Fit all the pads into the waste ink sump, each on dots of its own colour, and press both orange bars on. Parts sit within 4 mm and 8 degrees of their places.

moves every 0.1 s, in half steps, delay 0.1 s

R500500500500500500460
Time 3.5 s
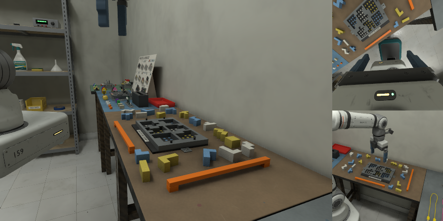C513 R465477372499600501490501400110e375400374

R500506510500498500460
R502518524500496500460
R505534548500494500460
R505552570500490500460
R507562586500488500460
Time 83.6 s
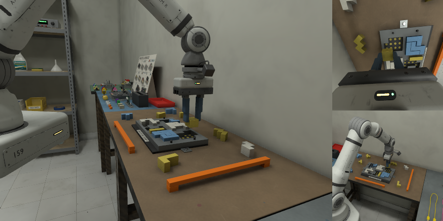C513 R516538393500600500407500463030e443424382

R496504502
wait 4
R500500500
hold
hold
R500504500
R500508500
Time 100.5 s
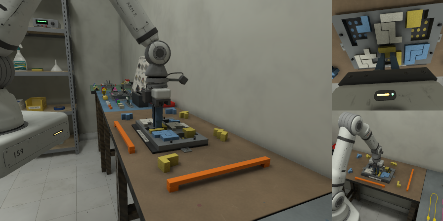C513 R490546400500600500537500407014e432417386

R500500500
hold
R498500500500500500510
R498500500500500500505
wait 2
R500496500
R500482500
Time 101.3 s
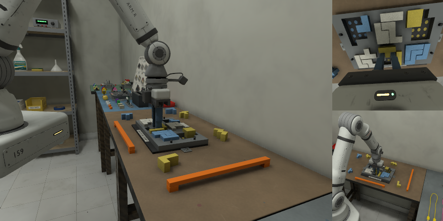C513 R490547400500600500537500407019e432417386

R496464506500500500524
R476454530
R455456559
R439474579500498500500
R433492587
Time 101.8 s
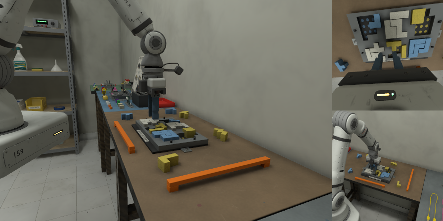C513 R485538407500600500537500407033e424412388

R431500591500498502500
R429500591
R427502591500498500500
R431504589
R441510575502498500500
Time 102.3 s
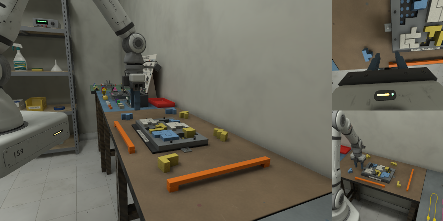C513 R466537431500600499539499408043e414410397

R453516559
R472516534
R490514514
R498508502
hold
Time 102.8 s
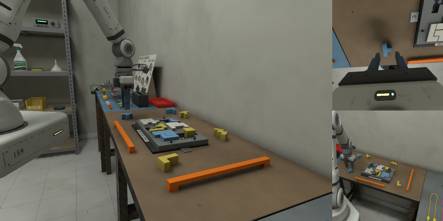C513 R455540444501600500539499408043e411411403

hold
hold
hold
R500510500
R500524500
R502532500
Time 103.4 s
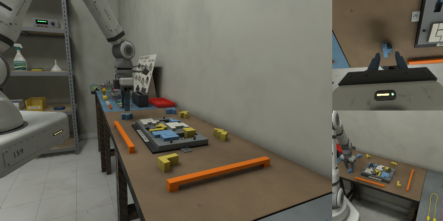C513 R455542444500600500540500408043e412411404

R500532500500500500484
R500522500
R500510500
hold
hold
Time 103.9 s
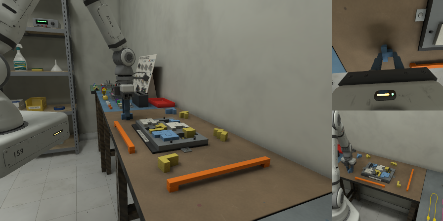C513 R455548444500600500540500408031e416414407

hold
R500502500500500500496
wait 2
R500482498
R504462498500504500500
R522444490500522500500
R544442483500544500500
R564464475500562500500
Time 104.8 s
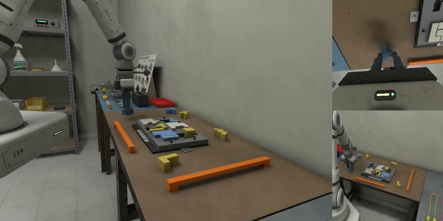C513 R457541443500600500533500406030e413411403

R576488469500572500500
R582500467500578500500
R582500469500578500500
R580500469500578500500
R580500469500578498500
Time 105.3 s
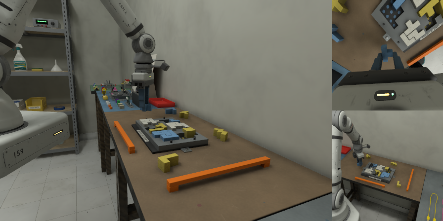C513 R477536435499600500467500406030e421413400

R578500467500578498500
R576502469500576498500
R566506473500566500500
R552512479500552500500
R530512488500530498500
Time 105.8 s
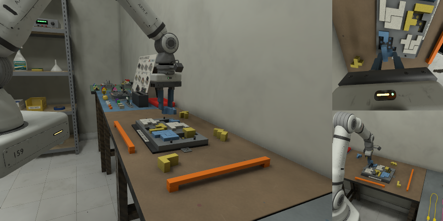C513 R498537427499600500414499449030e433420398

R512510496500512498500
R502504500
R500502500
R500500500500500500500
hold
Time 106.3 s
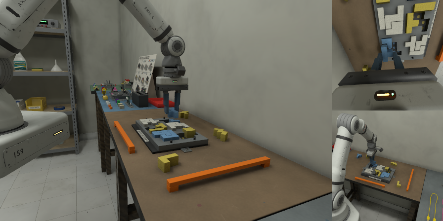C513 R502539426500600500407500462030e436422398

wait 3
R500502500
R500506500
R500512500
R498516500
R498518500
R500516500
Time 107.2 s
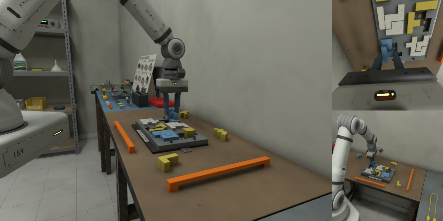C513 R502541426500600500407500462030e437423398

R500516500
R500516500
R500514500
R500510500
hold
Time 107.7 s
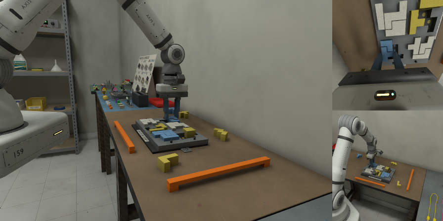C513 R502546426500600500407500462030e439425399

hold
R500500500500500500510
R500500500500500500505
hold
hold
